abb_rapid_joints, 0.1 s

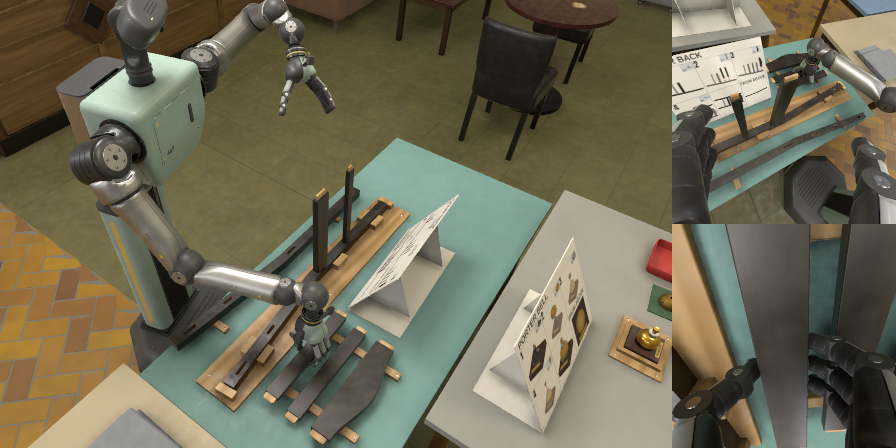R joints 28 5 -9 67 0 -97 22, 616 -262 50, -3 -15 -99, 96 -29 1, 39, tips 0 -29 144, 23 27 146, 0 28 146, -23 28 146. L joints 75 91 -37 138 -63 28 -158, 423 234 526, 42 -60 -68, -74 -66 13, 126, tips 0 76 145, 23 -74 147, 0 -74 147, -23 -74 147. Torso joints 760. Base. Camera 914 -978 1375, -21 67 -71, 94 33 3
T_ROB_R: MoveAbsJ [28.4,5.0,-8.6,66.8,-0.3,-97.0,22.0], vmax, fine, tool0;
T_ROB_R: g_MoveTo 38.8;
T_ROB_R: Set_thumb [0.0,-28.9,144.3];
T_ROB_R: Set_index [23.0,27.5,146.3];
T_ROB_R: Set_middle [0.0,27.5,146.3];
T_ROB_R: Set_ring [-23.0,27.6,146.3];
T_ROB_L: MoveAbsJ [75.1,91.1,-37.0,138.2,-63.1,28.3,-157.5], vmax, fine, tool0;
T_ROB_L: g_MoveTo 126.1;
T_ROB_L: Set_thumb [0.0,75.8,144.9];
T_ROB_L: Set_index [23.0,-74.1,146.5];
T_ROB_L: Set_middle [0.0,-74.1,146.5];
T_ROB_L: Set_ring [-23.0,-74.1,146.5];
Set_torso [760.5];
Set_base [0.0,0.0,0.0];

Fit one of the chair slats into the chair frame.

T_ROB_R: MoveAbsJ [26.0,5.1,-7.8,76.2,1.1,-99.4,23.2], vmax, fine, tool0;
T_ROB_R: g_MoveTo 24.2;
T_ROB_R: Set_thumb [0.0,1.0,132.3];
T_ROB_R: Set_index [23.0,9.7,141.4];
T_ROB_R: Set_middle [0.0,9.8,141.4];
T_ROB_R: Set_ring [-23.0,9.8,141.4];
T_ROB_L: MoveAbsJ [75.1,91.2,-37.0,138.2,-63.0,28.4,-157.5], vmax, fine, tool0;
Set_base [-0.2,0.2,0.0];
